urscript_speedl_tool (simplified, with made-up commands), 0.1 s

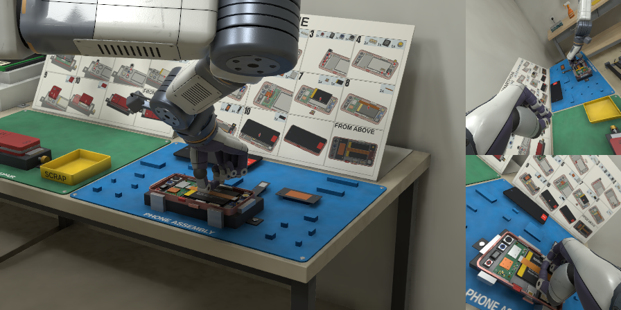R -39 528 1198, 0 100 0, 54 0 84, 0, tips 18 39 106, 19 52 108, 6 43 74, -10 40 66, -21 39 60. L -343 295 1519, 17 98 -11, -94 20 29, 0, tips 14 -39 123, 21 -48 125, 4 -49 124, -12 -51 122, -28 -53 110. Base. Camera 561, 0 36 93, 100 1 0

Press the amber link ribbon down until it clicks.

right: speedl(in_tool([0.000, -0.001, 0.027, 0.00, 0.00, 0.00]), a=5)
right: rq_move(255)
right: set_thumb([0.000, 0.000, 0.000])
right: set_index([0.000, 0.000, 0.000])
right: set_middle([0.000, 0.000, 0.000])
right: set_ring([0.000, 0.000, 0.000])
right: set_little([0.000, 0.000, 0.000])
left: speedl(in_tool([0.000, 0.000, 0.000, 0.00, 0.00, 0.00]), a=5)
left: rq_move(255)
left: set_thumb([0.000, 0.000, 0.000])
left: set_index([0.000, 0.000, 0.000])
left: set_middle([0.000, 0.000, 0.000])
left: set_ring([0.000, 0.000, 0.000])
left: set_little([0.000, 0.000, 0.000])
set_base([0.000, 0.000, 0.00])
